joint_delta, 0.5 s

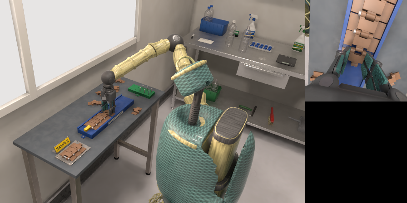R joints 134 34 55 117 120 69 -24, 621 -77 54, 0 1 -100, 100 2 0, 42. Torso joints 472. Base. Camera -268 1087 1100, 38 -75 -55, -86 -50 9

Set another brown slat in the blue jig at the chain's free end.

R498493502498501498505512 B500500500
